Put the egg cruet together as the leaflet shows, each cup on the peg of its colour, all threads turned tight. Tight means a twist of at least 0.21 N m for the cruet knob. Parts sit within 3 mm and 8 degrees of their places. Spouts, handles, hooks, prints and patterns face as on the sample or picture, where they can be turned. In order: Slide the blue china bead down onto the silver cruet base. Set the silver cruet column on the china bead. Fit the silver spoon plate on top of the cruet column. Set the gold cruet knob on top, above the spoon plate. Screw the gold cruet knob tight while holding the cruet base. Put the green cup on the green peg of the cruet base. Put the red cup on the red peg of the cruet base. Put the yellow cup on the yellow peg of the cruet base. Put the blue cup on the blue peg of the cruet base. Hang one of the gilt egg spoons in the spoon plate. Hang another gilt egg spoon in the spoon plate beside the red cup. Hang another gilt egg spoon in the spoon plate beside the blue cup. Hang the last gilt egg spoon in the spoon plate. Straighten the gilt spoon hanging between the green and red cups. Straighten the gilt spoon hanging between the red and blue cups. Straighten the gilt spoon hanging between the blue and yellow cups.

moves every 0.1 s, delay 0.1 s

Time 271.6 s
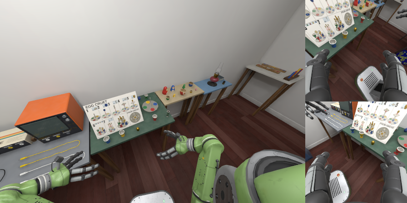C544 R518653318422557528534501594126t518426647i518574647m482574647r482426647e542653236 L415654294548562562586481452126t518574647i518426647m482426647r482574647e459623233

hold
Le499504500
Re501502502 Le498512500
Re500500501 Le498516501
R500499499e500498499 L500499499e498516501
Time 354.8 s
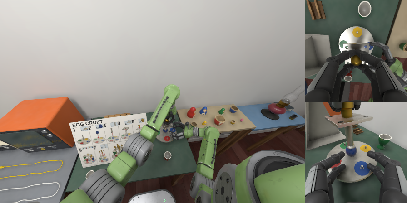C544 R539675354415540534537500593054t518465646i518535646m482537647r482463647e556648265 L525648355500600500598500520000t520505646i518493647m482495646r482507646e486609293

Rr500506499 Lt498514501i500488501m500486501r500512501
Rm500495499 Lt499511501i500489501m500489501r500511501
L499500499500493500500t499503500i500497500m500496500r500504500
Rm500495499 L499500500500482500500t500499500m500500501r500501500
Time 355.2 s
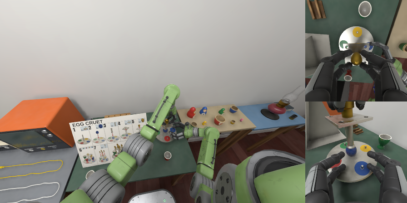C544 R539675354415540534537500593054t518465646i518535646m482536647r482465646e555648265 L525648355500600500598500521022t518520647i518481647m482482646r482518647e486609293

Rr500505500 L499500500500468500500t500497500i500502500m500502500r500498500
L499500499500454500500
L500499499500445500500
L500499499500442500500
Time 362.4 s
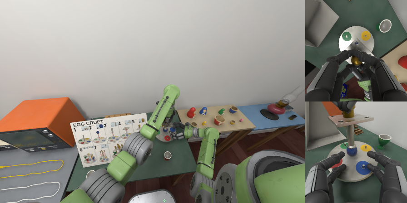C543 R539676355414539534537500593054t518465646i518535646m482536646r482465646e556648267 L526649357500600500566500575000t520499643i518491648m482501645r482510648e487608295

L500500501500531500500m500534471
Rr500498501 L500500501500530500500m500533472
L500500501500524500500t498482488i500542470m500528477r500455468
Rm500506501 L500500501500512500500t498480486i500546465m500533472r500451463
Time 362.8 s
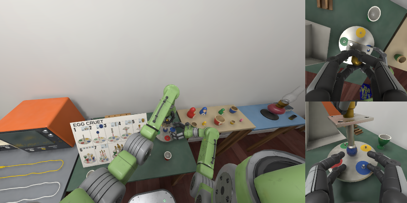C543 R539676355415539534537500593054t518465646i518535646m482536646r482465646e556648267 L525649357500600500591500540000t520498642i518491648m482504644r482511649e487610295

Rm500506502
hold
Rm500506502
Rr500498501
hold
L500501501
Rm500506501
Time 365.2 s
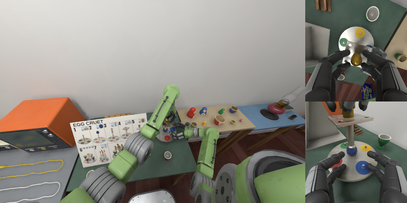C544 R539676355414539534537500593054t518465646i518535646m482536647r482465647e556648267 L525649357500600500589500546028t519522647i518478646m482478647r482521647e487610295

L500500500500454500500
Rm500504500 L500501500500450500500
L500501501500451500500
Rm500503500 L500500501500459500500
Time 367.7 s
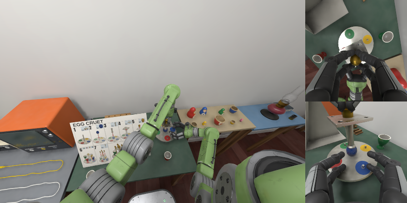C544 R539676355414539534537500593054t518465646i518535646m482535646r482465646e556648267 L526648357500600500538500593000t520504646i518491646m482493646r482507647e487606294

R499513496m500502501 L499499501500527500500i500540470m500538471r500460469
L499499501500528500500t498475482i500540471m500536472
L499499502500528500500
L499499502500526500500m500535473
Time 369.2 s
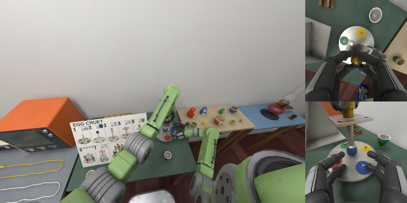C544 R539676355415539535538500593054t518465646i518535646m482536647r482465647e556648267 L526648357500600500587501549000t519506644i518490645m482494644r482509645e487609295

L500501501500500500500i500493501r500508501
Lt500502500m500497500r500503500
L500501500500499500500
Lm500501500
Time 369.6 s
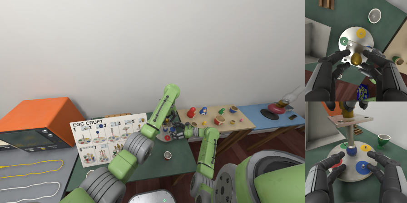C544 R539676355415539535538500593054t518465646i518535646m482535647r482465647e556648266 L526648357500600500587500549029t519523646i518478647m482477647r482522646e487609295

L500501500500498500500t500499500
L500501501500491500500
L499501501500482500500
Rr500497501 L499500500500470500500
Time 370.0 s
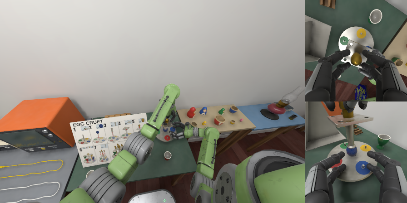C544 R539676355415539535538500593054t518465646i518535646m482535647r482465647e556648266 L526648357500600500584500554028t519522646i518478647m482478646r482522646e487609295

L500500500500461500500
Rm500500501 L500500500500457500500
L500500501500458500500
L500501501500466500500
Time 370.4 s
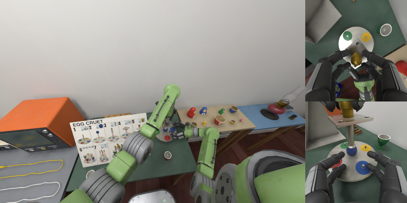C544 R539676355415539535538500593054t518465646i518535646m482535647r482465647e556648266 L526648357500600500546500589027t519521646i518478647m482478646r482522646e487606294

L500501501500475500500
L500501500500486499500
Rm500501500
hold
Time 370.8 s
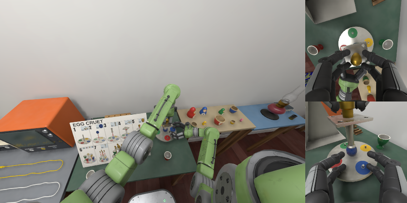C544 R539676355415539535538500593054t518465646i518535646m482535647r482465647e556648266 L526648357500600500509500600027t519521646i518478647m482478646r482522646e486605294

hold
L500500501t500496500i500505500m500505500r500495500
L501500501
R498513495 Lt500495500i500505500m500505500
L500500501499501500500t500496500i500505500m500505500r500495500
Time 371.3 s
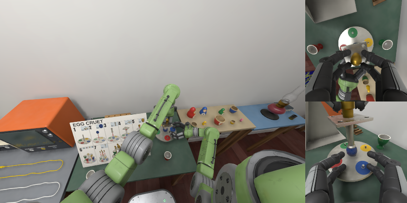C544 R539676355415539534537500593054t518465646i518535646m482535646r482465647e556648267 L526648357500600500509500600022t519519646i518481647m482481647r482519646e486605294

Lt500496500i500505500m500505500r500495500
R498513496m500499500 L500501501500501500500t500496500i500505500m500505500
L500501500t500496500i500505500m500505500r500495500
Lt500496500i500505500m500505500r500495500
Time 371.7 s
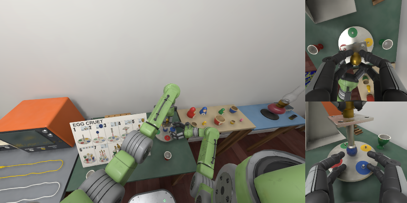C544 R539676355415539534537500593054t518465646i518535646m482536646r482465647e556648266 L526648357500600500510500599011t519514646i518486647m482487647r482514646e486604294

Rm500499501 Lt500496500i500500499m500505500r500495500
L500500501500502500500t499500500m500506500r500495500
L500501501500512500500t500501500i500499500m500506500r500500499
Rr500497500 L499501500500522500500t500489495i500518493m500516492r500485492
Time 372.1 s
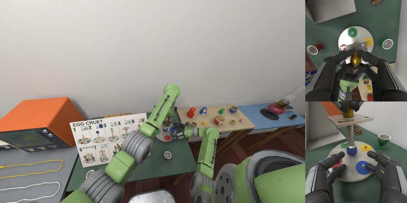C544 R539676355415539534537500593054t518465646i518535646m482536647r482465647e556648267 L526648357500600500511500599007t519510647i518487647m482490647r482509647e486604294

Re498501498 L499500500500526500500t500479489i500531484m500527483r500473484e501508501
Rm500499500 L499500501500527500500t500475486i500536478m500532478r500468480
L499499501500527500500t499479488i500531481m500529480r500470481
Rr500497501 L499499501500527500500t499479487i500534477m500531477r500467478
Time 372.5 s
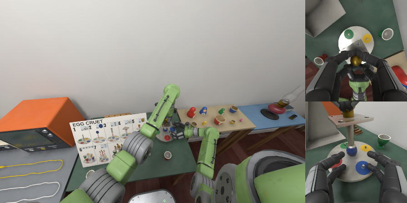C544 R539675355415539535537500593054t518465646i518535646m482535647r482465646e556647266 L526648357500600500545500589000t520505644i518492645m482496645r482506645e487607295

L499499501500527500500t498478486i500537474m500534474r500463475
L499498501500527500500t498478485i500539472m500535472r500462472
L499498501501527500500r500461472
Rr500498501 L499498501501525500500
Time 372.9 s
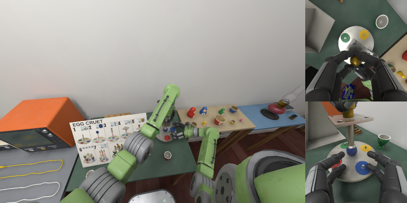C544 R539675355415539535538500593054t518465646i518535646m482535646r482464646e556647266 L526648357500600499575500566000t520501643i518492645m482498644r482507645e487608295

L499498501500516500500i500540472m500534473
hold
Lt499479486
Rm500500501r500498501 Li500540471
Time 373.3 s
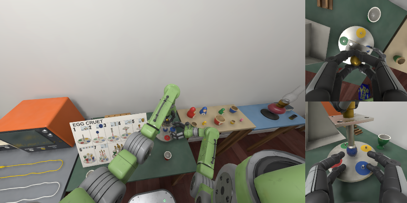C544 R539675355415539535538500593054t518465646i518535646m482535646r482464646e556647266 L526648357500600500588500547000t519501643i518491646m482499644r482508645e487609295

Lt499480486i500540472m500533474
Rr500499501 Lt499489492i500530482m500523484r500471482
Lt499506500i500507495m500500497r500494496
Lt499519504i500489501m500482502r500511501
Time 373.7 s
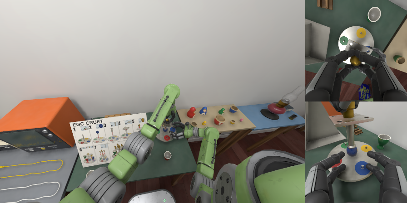C543 R539675355415539534537500593054t518465646i518535646m482534646r482464647e556647266 L526648357500600500589500546000t519501643i518491646m482499644r482508645e487609295

Rm500502501 Lt499519504i500486501m500480502r500513501
Rr500500501 L499498502500499500500t499517503i500486501m500478503
Lt500507501m500483503
Rm500503501r500501501 Lt500502500i500498500m500494501
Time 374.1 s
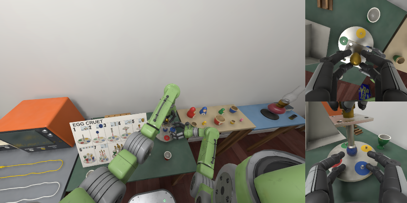C544 R539675355415539534537500593054t518465646i518535646m482534647r482464647e556647266 L526648357500600500589500547025t518520646i518480646m482482646r482519646e487608295

L500501500t500499500i500501500m500500501
Li500502500m500503500
Rm500503501 L500501500500498500500
Rr500501500 L500500501500490500500
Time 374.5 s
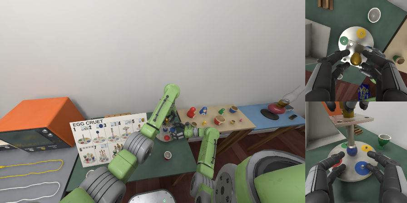C543 R539675355415539534537500593054t518465646i518535646m482534647r482464647e556647267 L526648357500600500588500547028t518522647i518478646m482477647r482522647e487608295

Rm500504500 L500501501500481500500
Rr500502500 L500501501500470500500
L500501500500462500500
Rm500504501 L500501500500458500500
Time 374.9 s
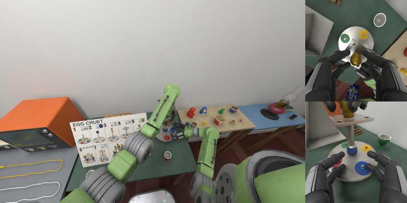C543 R539675355415539534537500593054t518465646i518535646m482534646r482464647e556647266 L526648357500600500573500569028t518522647i518478646m482478647r482522647e487607295

L500501501500458500500
L500500501500465500500
L499500501500475500500
L500501501500486500500
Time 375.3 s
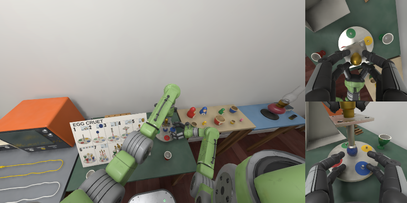C543 R539675355415539534537500593054t518465646i518535646m482534646r482464647e556647267 L526648357500600500523500597027t518522647i518478646m482478647r482522647e487605294

Rm500504501
hold
Rr500502501 L500500501
Rm500505502 Lt500497500i500502500m500504499r500497500
Rr500503501 Lt500495500i500504500m500506499r500495500
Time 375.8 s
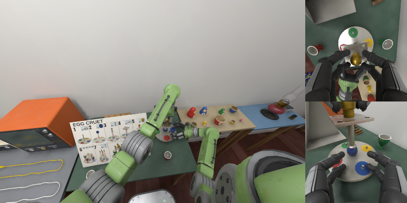C543 R539675355415539534537500593054t518465646i518535646m482535646r482464647e556647267 L526648357500600500511500599027t518522647i518478646m482478647r482522647e486604294

L500501501t500495500i500504500m500506500
Rm500505501 L500501501500501500500t500495500i500504500m500505500r500495500
Lt500495500i500504500m500505500r500495500
Rr500503500 Lt500495500i500504500m500505500r500495500
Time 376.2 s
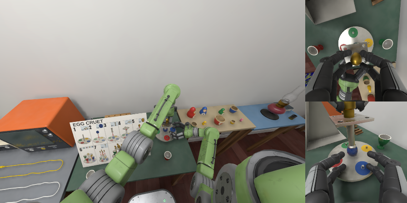C543 R539675355415539534537500593054t518465646i518535646m482535647r482465647e556647267 L526648357500600500512500599018t518516647i518482646m482484647r482517647e486604294

Lt500495500i500504500m500505500r500495500
L500501501499501500500t500495500i500504500m500505500r500495500
Lt501500500i500504500m500505500r500495500
Lt500501500i500504501m500501500r500495500
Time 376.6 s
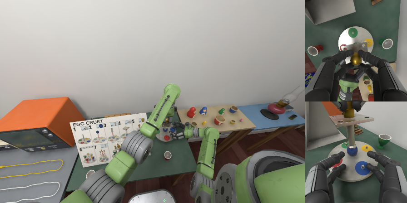C543 R539675355415539534537500593054t518465646i518535646m482535647r482465647e556647267 L526648357500600500513500599008t518511647i518487646m482489647r482511647e487604295

Rr500503499 L500501501500502500500i500505500r500500499
Rm500506500 L500501501500511500500t500492497i500508497m500510496r500491496
L500501501500521500500t500480491i500523487m500526486r500475486
L500500502500527500500t500477488i500529482m500531481r500468481
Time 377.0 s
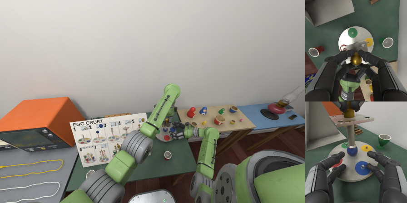C543 R539675355415539534537500593054t518465646i518535646m482535647r482465646e556647266 L526648357500600500519500598005t518511647i518490647m482491647r482510647e487604295

Rr500503500e499500499 L500500502500528500500i500528483m500529482e501508502
L500499501500527500500t499482490
L500499501500527500500t499482489i500529482m500529481r500470481
Rm500505502 L500499502500527500500t498480487i500533479m500532478r500465477
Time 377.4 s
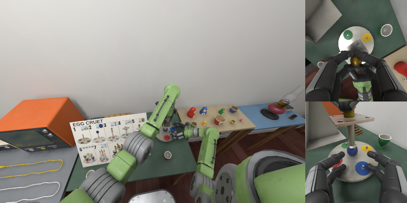C543 R539675355415539534537500593054t518465646i518535646m482535646r482465646e556647266 L526648357500600500555500583000t520503644i518492645m482497645r482507645e487607295

Rr500503501 L500499502500527500500t498479486i500537475m500534475r500462473
L499499502500527500500t499479485i500539473m500535473r500460471
L500499502500524500500t499479485
L500499502500515500500
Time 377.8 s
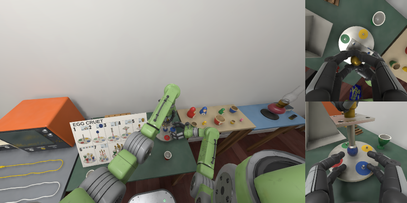C543 R539675355415539535537500593054t518465646i518535646m482536647r482466646e556647266 L526648357500600500583500556000t520500643i518491645m482498644r482507646e487608296

Lr500459470
L500499501
Rm500504501
Rr500501500
hold
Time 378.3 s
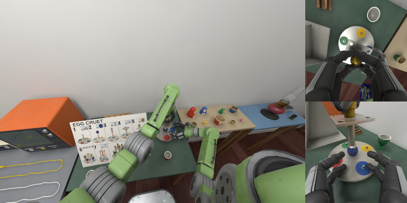C543 R539675355415539535537500593054t518465646i518535646m482535647r482465647e556647266 L526648357500600500589500545000t520500643i518491645m482499644r482508646e487608296

hold
Rm500504501 Li500539472
hold
Li500539473
Lt499487491i500531481m500525482r500467479
Lt499502499i500512494m500505495r500488493
Lt499515504i500495501m500487502r500506500
Rm500503501 Lt499516504i500492501m500484503r500508501
Lt499513503i500491501m500485503r500508501
Rr500500501 L499501501500501500500t499508501m500488502r500506501
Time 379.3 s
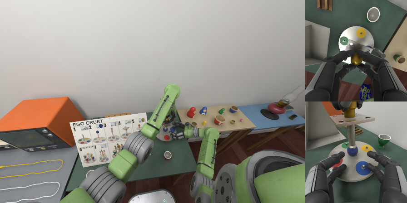C543 R539675355415539535538500593054t518465646i518535646m482536647r482466646e556647266 L526648358500600500589500545008t519512646i518487646m482491645r482511646e487608296

Lt499502500i500498500m500496500
Li500501500r500501500
Lt500499500m500502500
Rm500503500 Lt500499500
hold
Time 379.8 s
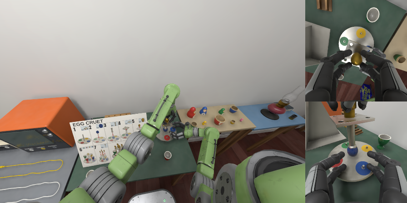C543 R539675355415539534537500593054t518465646i518535646m482536647r482466647e556647266 L526648357500600500590500544019t518518647i518483647m482482646r482517647e487609295

Rm500502500
hold
Rr500499501
Rm500502501
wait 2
Rm500502501 L500501501500487500500
L500501501500471500500
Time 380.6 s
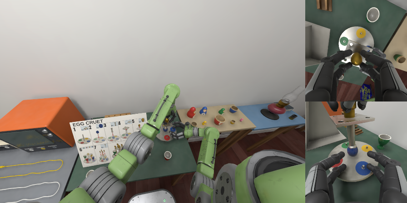C543 R539675355415539534537500593054t518465646i518535646m482535647r482465647e556647267 L526648357500600500589500546018t518517647i518483647m482483647r482517647e487609295

L500501501500457500500
Rm500502501 L500501501500447500500
Rr500499501 L501501501500442499500
Rm500501501 L501501501500440499500
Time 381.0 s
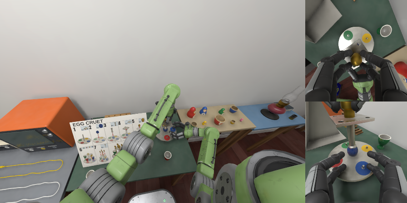C543 R539675355415539534537500593054t518465646i518535646m482535647r482465647e556647267 L526648358500600500542500591018t518517647i518483647m482483647r482517647e487606295

L500501501500444500500
L500501501499451500500e500494499
L500500501500464500500
L499500501500477500500
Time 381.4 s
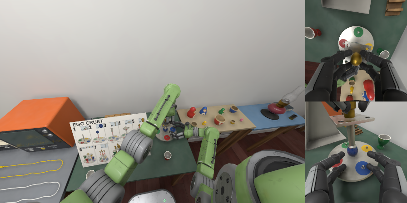C543 R539675355415539534537500593054t518465646i518535646m482535647r482465647e556647267 L526648358500600500467500594018t518517647i518483647m482483647r482517647e486603294

Rr500499500 L500501501500489500500
Rm500502500
Rr500498500
hold
Lt500497500i500503500m500503500r500497500
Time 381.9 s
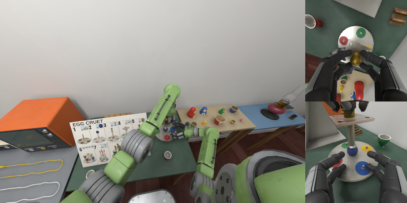C544 R539675355415539534537500593054t518465646i518535646m482535646r482465646e556647266 L526648358500600500453500588018t518517647i518483647m482483647r482517647e486602294

Lt500495500i500505500m500505500r500495500
Lt500495500i500505500m500505500r500495500
Rr500499501 Lt500495500i500505500m500505500r500495500
Rm500501501 Lt500495500i500501500m500505500r500495500
Lt500501500m500505500r500495500
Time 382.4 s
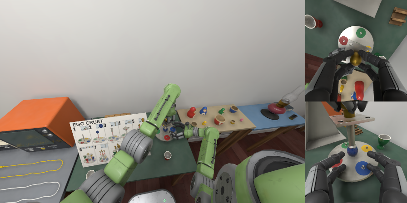C544 R539675355415539534537500593054t518465646i518535646m482535646r482465646e556647266 L526648358500600500454500589009t518512647i518487647m482488647r482512647e486602294

Lt500501500m500503500r500495500
Lt500498499i500503499m500502499r500499499
Rr500498502 Lt500485494i500518492m500517491r500484492
Lt500475487i500533481m500532480r500470481
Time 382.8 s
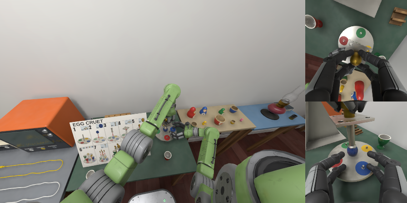C544 R539675355415539534537500593054t518465646i518535646m482535646r482465646e556647266 L526648358500600500454500589009t518512647i518487647m482491647r482508647e486602294

Lt500473485i500536477m500534477r500467478
Rr500498501 Lt499480489i500530482m500530481r500471481
Lt499481488i500531480m500531479r500469479
Lt498479486i500535477m500534476r500465476
Lt498476484i500538473m500537472r500462472
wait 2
L500499501500504500500
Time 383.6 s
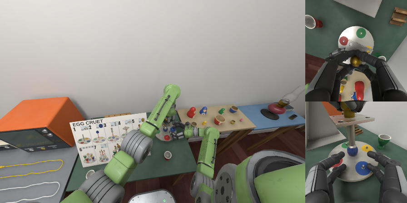C543 R539675355415539534537500593054t518465646i518535646m482535647r482465647e556647267 L526648358500600500454500589000t520503644i518493645m482495645r482505645e486602294

L500499501500509500500
L500499500500515500500
L500499499500520500500
Rm500501500 L500499499500525500500
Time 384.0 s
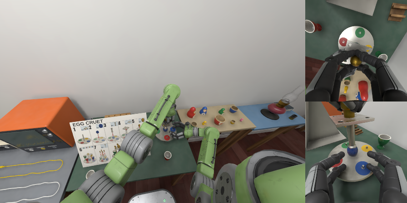C544 R539675355415539534537500593054t518465646i518535646m482535647r482465647e556647267 L526648358500600500465500594000t520502644i518492645m482496645r482505645e486603294

L500499499500528500500m500536473r500461471
Rr500498500 L499499498500529501500
L498500498500530501500t499478485i500539472
L498500499500531500500
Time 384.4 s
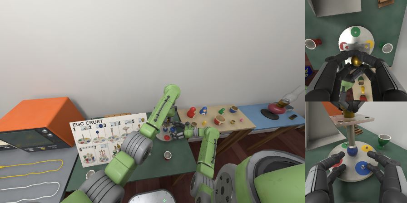C544 R539675355414539534537500593054t518465646i518535646m482535646r482465647e556647267 L526648357500600500502500600000t520501643i518492645m482497644r482506646e486605294

L497500499499531500500
L496501499499531500500
L496501499500531500500
Rm500502501r500499501 L495501500500530500500
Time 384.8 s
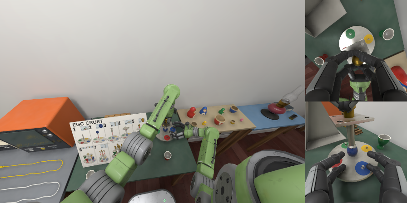C544 R539675355415539534537500593054t518465646i518535646m482535646r482464646e556647266 L525648356500600500545500589000t520501643i518492645m482497644r482507646e486606294

L495501500500529501500
L495501501500527501500
L495501501500524500500
Rr500499501 L496501502500520500500
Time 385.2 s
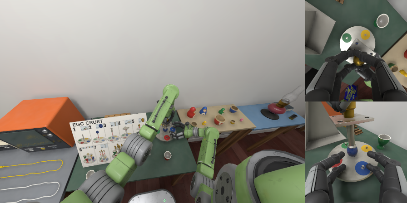C544 R539675355415539534537500593054t518465646i518535646m482535646r482465646e556647266 L524648356500600500578500563000t520501643i518492645m482498644r482507646e486608294

L497502502500515501500
Rm500502501 L497502502500508501500r500459470
hold
L497502501
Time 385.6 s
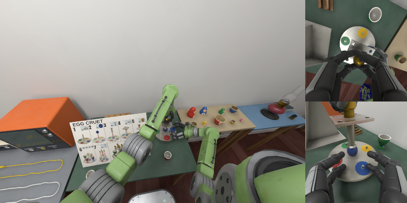C543 R539675355415539534537500593054t518465646i518535646m482535646r482465647e556647266 L524648357500600500590499544000t521501643i518492645m482498644r482507646e486609294

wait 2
Rm500503501r500500501 L499502501t498483488i500534477m500530478r500464475
L500502502t498500497i500514491m500509493r500485490
L501502503t499522503i500487500m500481501r500513499
L503502503t499525504i500477502m500472503r500524501
